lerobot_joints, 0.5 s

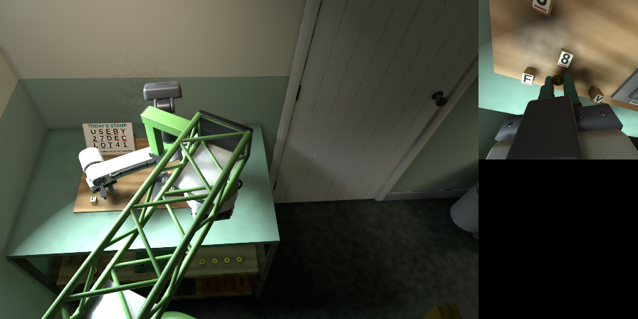R joints -35 65 -96 107 64 -92 84, 380 499 59, 1 0 -100, 86 -51 0, 22. Torso joints 500. Base. Camera -98 -224 1266, 57 21 -79, 41 -91 6
{"j1.pos": -34.9, "j2.pos": 64.5, "j3.pos": -96.0, "j4.pos": 107.2, "j5.pos": 63.6, "j6.pos": -92.3, "j7.pos": 83.7, "grip.pos": 24, "t1.pos": 499.5, "forward.pos": 0.0, "left.pos": 0.0, "turn_left.pos": 0.0}

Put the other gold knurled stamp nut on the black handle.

{"j1.pos": -22.9, "j2.pos": 72.6, "j3.pos": -94.7, "j4.pos": 122.6, "j5.pos": 73.0, "j6.pos": -95.4, "j7.pos": 59.3, "grip.pos": 0, "t1.pos": 499.2, "forward.pos": 0.0, "left.pos": 0.0, "turn_left.pos": 0.0}
